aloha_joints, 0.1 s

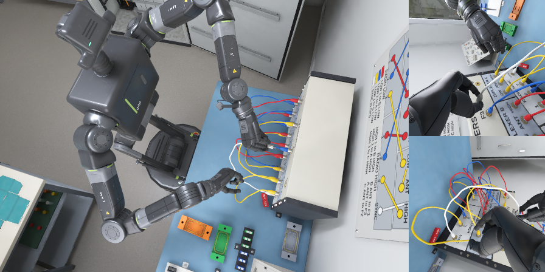R joints 28 51 -26 116 64 -52 -67, 507 -206 200, 77 -4 -64, 5 100 0, 12, tips 16 28 124, 15 66 125, 6 43 74, -10 41 64, -21 39 59. L joints 123 12 -126 95 53 -18 17, 562 -68 323, 76 1 -64, -1 100 0, 2, tips 13 -34 124, 16 -58 126, 7 -44 64, -10 -42 57, -22 -41 52. Torso joints 387. Base. Camera 529 -346 1150, -21 29 -93, 95 29 -12
[2.152, 0.217, -2.194, 1.667, 0.931, -0.321, 0.292, 0.02, 0.013, -0.034, 0.124, 0.016, -0.058, 0.126, 0.007, -0.044, 0.064, -0.010, -0.042, 0.057, -0.022, -0.041, 0.052, 0.492, 0.883, -0.454, 2.024, 1.119, -0.900, -1.164, 0.12, 0.016, 0.028, 0.124, 0.015, 0.066, 0.125, 0.006, 0.043, 0.074, -0.010, 0.041, 0.064, -0.021, 0.039, 0.059, 0.387, 0.000, 0.000, 0.000]

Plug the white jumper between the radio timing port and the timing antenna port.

[2.065, 0.115, -2.082, 1.555, 1.019, -0.413, 0.184, 0.00, 0.014, -0.041, 0.122, 0.017, -0.051, 0.123, 0.007, -0.044, 0.064, -0.011, -0.042, 0.056, -0.021, -0.041, 0.052, 0.423, 0.977, -0.341, 2.058, 1.129, -0.905, -1.090, 0.13, 0.016, 0.027, 0.124, 0.015, 0.066, 0.125, 0.006, 0.043, 0.074, -0.010, 0.041, 0.065, -0.021, 0.039, 0.059, 0.387, 0.000, 0.000, 0.000]
